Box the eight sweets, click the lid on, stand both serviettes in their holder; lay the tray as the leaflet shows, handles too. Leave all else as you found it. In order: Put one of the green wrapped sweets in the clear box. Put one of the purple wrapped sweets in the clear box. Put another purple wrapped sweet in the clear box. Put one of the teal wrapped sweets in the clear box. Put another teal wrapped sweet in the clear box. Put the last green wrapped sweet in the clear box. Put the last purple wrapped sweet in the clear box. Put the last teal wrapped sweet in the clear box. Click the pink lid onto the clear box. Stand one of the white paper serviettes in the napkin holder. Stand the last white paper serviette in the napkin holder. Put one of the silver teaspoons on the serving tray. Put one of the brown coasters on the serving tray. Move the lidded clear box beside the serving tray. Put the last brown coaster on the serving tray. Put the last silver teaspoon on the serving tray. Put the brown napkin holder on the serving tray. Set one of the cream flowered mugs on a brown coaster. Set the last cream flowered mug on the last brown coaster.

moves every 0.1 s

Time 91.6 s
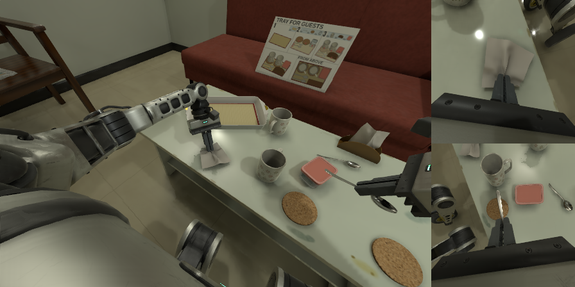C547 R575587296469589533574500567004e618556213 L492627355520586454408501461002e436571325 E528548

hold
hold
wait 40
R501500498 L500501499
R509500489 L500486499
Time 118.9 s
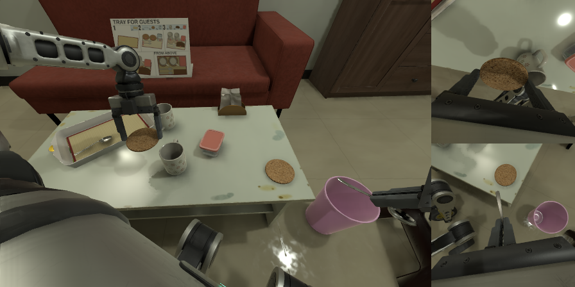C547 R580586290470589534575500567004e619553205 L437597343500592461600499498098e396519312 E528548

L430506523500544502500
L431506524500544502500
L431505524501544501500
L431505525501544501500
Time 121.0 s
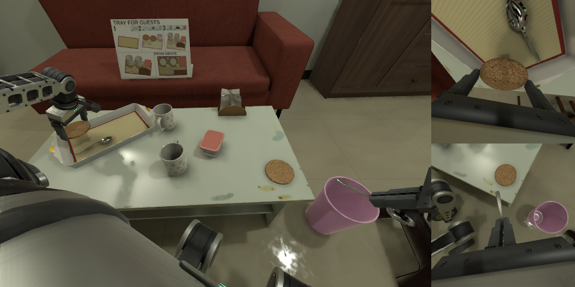C547 R580587290470589534575500567004e619553204 L362613370461592506485500401098e385542298 E528548

hold
L501508499500497500500
L501516498501493500500e503513503
L502518499501492500500e505524502
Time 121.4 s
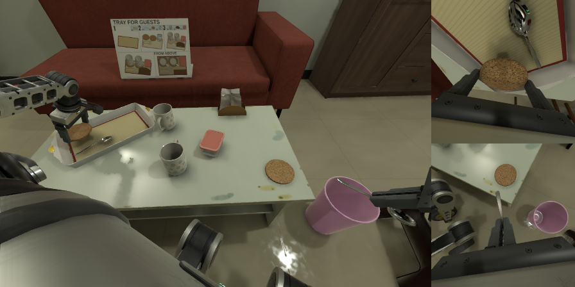C547 R580587290470589534575500567004e619553205 L362617370461592504492501400098e386543299 E528548

L502520499500494500500e507525503
L502519500500496500500e508521503
L501516500e506515502
L500510500500499500510e503507502
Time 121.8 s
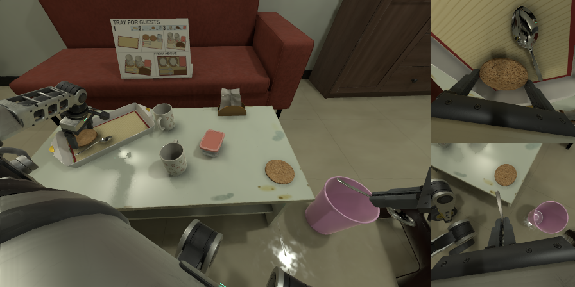C547 R580587290470589534575500567004e619553204 L363625370461592501497500400098e389553300 E528548

L500504500500500500508e501502501
hold
hold
L500499500
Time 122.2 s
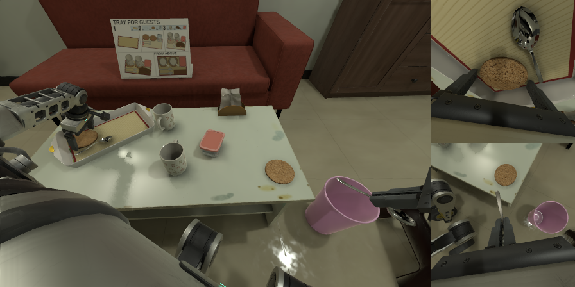C547 R580587290470589534575500567004e619553204 L363625370461592501497500400106e389553300 E528548

L500485500500499500500
L500468500500497500500
L503456501500489500500
L507452503500480500500
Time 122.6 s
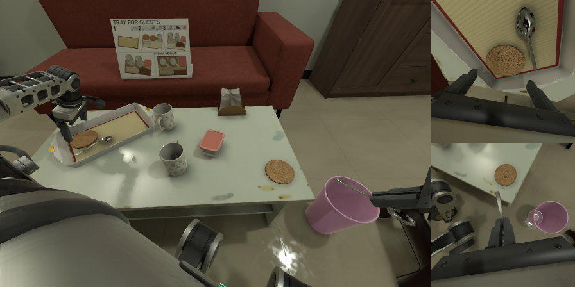C547 R580587290470589534575500567004e619553204 L364610370461592497509500400106e387546300 E528548

L517454504500477500500
L537463505500477499500
L555474506500480499497
L565486507500486500500
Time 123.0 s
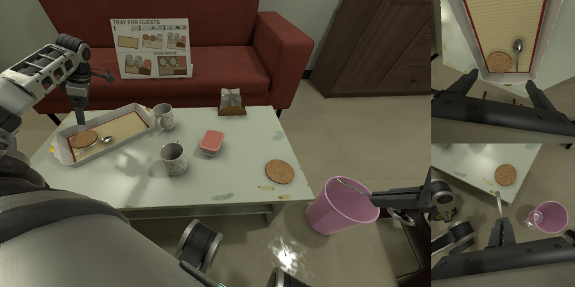C547 R580587290470589534575500567004e619553205 L382595373464592485540501408103e394550308 E528548

L568496507500491500500
L570500506500492499500e522503521
L570501503500492497500e517490520
L569501500501490496500e516490516
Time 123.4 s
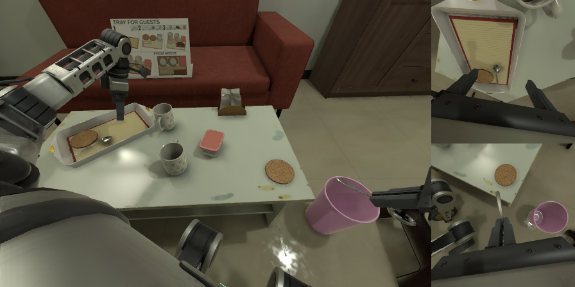C547 R580587290470589534575500567004e619553205 L413595375468593482551501414103e403552317 E528548

L570503497503489494496e517496515
L571503494505488492500e514498511
L571504491507486490500e509494508
L571505487508484489500e507497505
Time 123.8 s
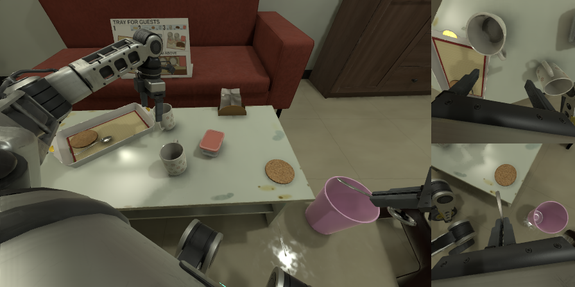C547 R580587290470589534575500567004e619553205 L444596372482597486567502426099e410550322 E528548

L570506483510483488497e506506502
L570507480513482487500e504512499
L568506478515481487500e506514499
L567506476516480488500e509516500
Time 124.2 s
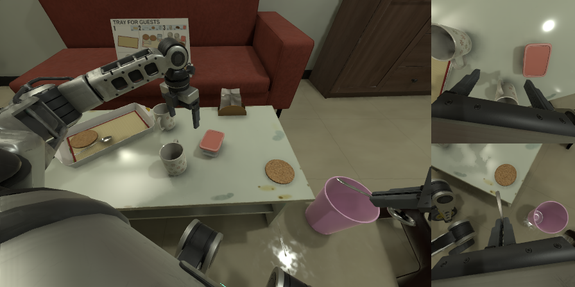C547 R580587290470589534575500567004e619553205 L474598363500600505585502448096e412554323 E528548

L561505477516480489497
L549504481514484491500
L534503487510489494500
L516501494505494497500
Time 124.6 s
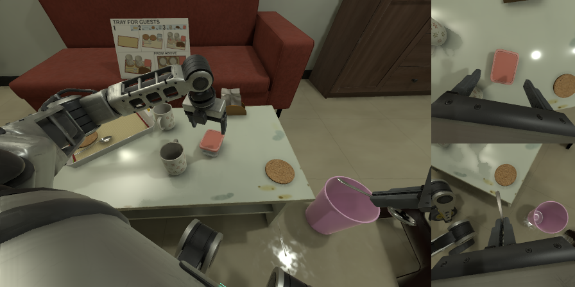C547 R580586290470589534575500567004e619553205 L493599356508597524594500467093e420561324 E528548

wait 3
L500500500
hold
L501501500
hold
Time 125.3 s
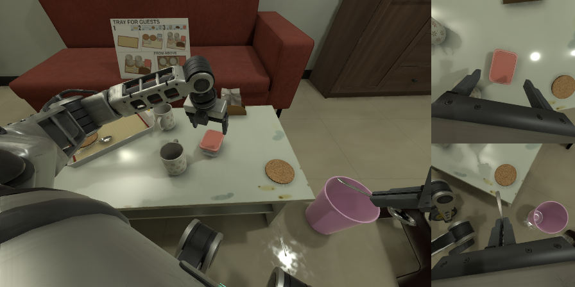C547 R580586290470589534575500567004e619553205 L493599356508597525595500468093e420561324 E528548

hold
hold
L501517504
L503534508
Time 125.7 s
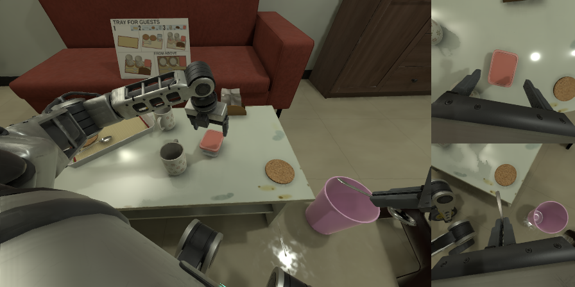C547 R580586290470589534575500567004e619553205 L493604357508597524595500468093e420562324 E528548

L503538508
L503532508
L502523506
L501513503500500500478
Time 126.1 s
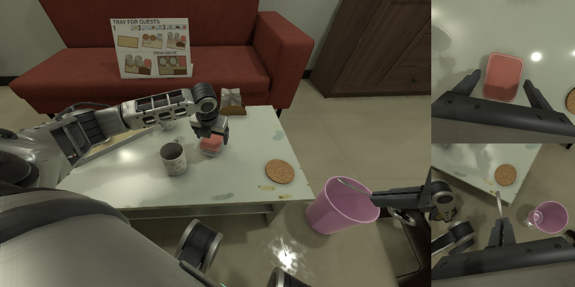C547 R580586290470589534575500567004e619553205 L494617360508597524595500468093e422567322 E528548

hold
L500501500
L500500500501500500494
L500497500
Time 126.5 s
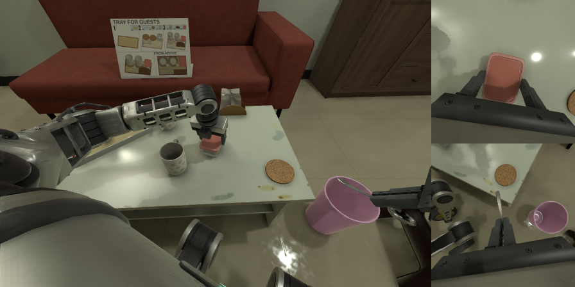C547 R580586290470589534575500567004e619553205 L494617360508597525595501468075e422568322 E528548

L499485500500500500500
L498470502
L492455504500497500500
L483446508500494500500
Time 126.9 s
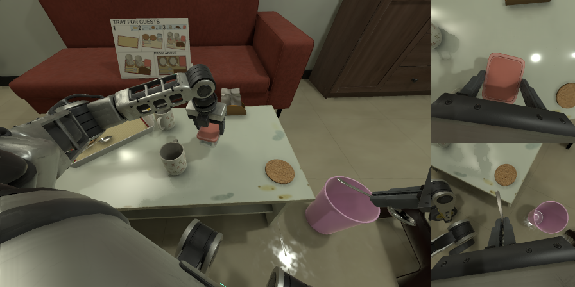C547 R580587290470589534575500567004e619553204 L493605361508597525595500469075e421564324 E528548

L469452515500490500500e483475503
L456465520499486500500
L447480524500483500500
L444492526500482500500
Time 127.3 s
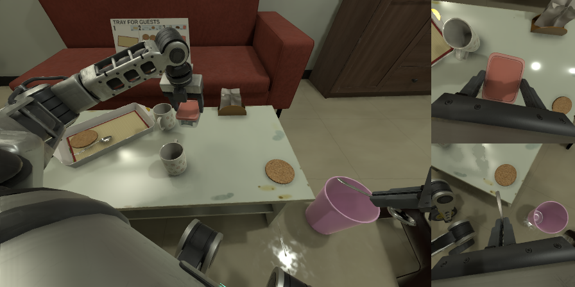C547 R580587290470589534575500567004e619553205 L472589371502597526600500493075e411554322 E528548

L442498527500481500500
L441500527500481500500
L441500527500481501500
L441500527500481501500
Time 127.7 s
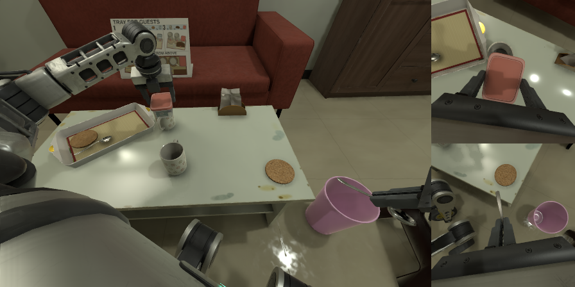C547 R580587290470589534575500567004e619553204 L446589383494597525598500522075e402549317 E528548

L442500527501481500500
L441500527501481500500
L441501527500481501500
L442504526500481501500e505496505
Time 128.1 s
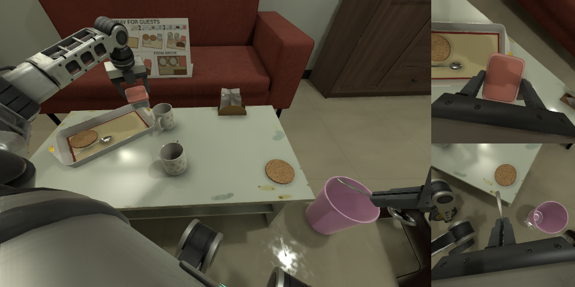C547 R580587290470589534575500567004e619553204 L419589394487597522587500549075e400547316 E528548

L446513525501482500500
L451522523501484501500
L468529515500489501500
L485529507501495501500
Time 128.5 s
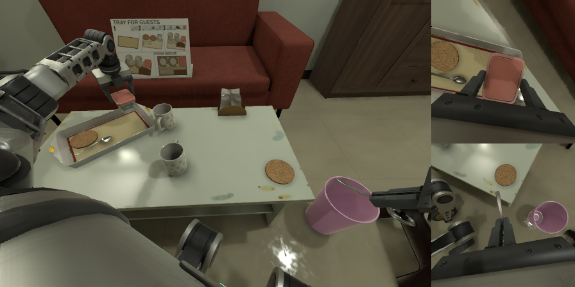C547 R580587290470589534575500567004e619553204 L401600402483597519575500566075e405549320 E528548

L495519503
L500507501500500500500
hold
hold
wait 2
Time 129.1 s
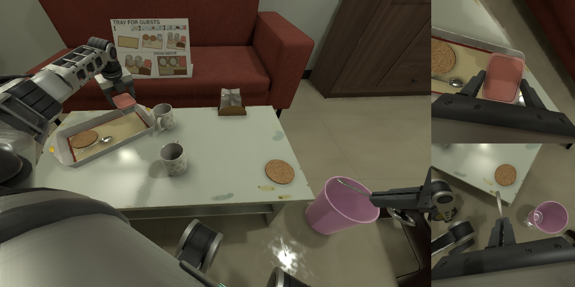C547 R580587290470589534575500567004e619553204 L401603403483597519575500566075e406550320 E528548

L500513501
L500525501
L500527500
L500521500
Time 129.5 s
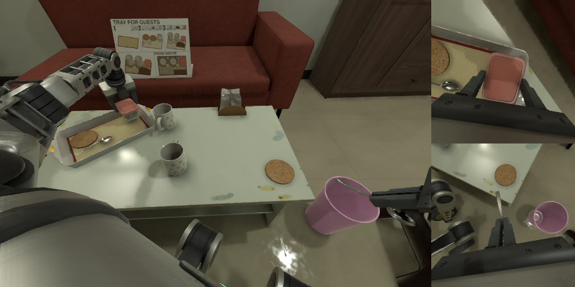C547 R580587290470589534575500567004e619553204 L401611403483597519575500566075e408553320 E528548

L500514500
L500509500500499500510
L500504500501499500509
L500501500
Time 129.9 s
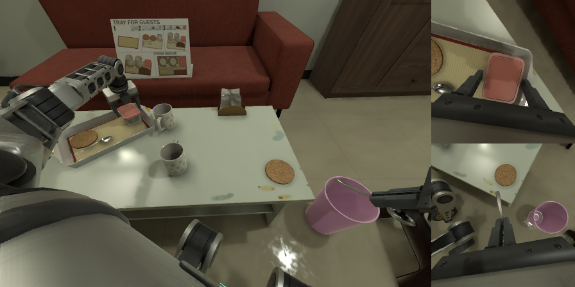C547 R580587290470589534575500567004e619553204 L401616403482597520574500567084e409555320 E528548

hold
L501497500
L504485496499501500500
L510471492
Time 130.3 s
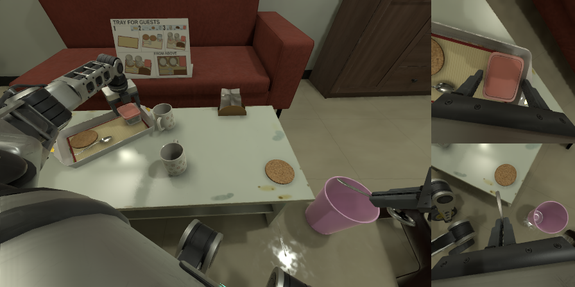C547 R580587290470589534575500567004e619553204 L402613402482597519575500566084e407554320 E528548

L523464485500503500500
L538465477500506500503
L550476473500509500500e483489488
L557490471499510499504
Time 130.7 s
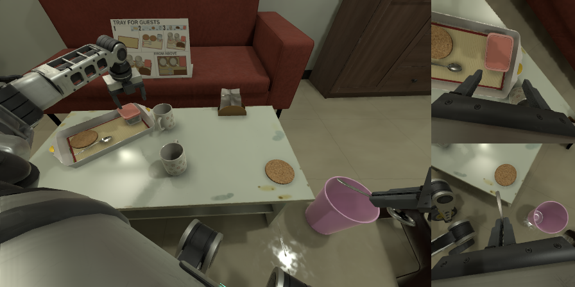C547 R580587290470589534575500567004e619553205 L417599394484596522580500560087e399549315 E528548

L560500471499511499500
L560505471500511500503
L561506471499511500500
L561506471499512499500
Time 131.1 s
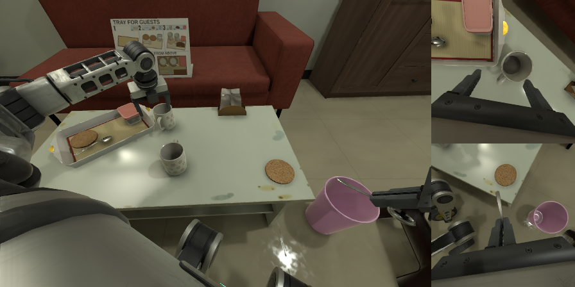C547 R580587290470589534575500567004e619553205 L443600381487596523589500546092e401552315 E528548

L561506472500512499500
L560506472500511500505e524515513
L560505472499511500500
L560504472499511500500
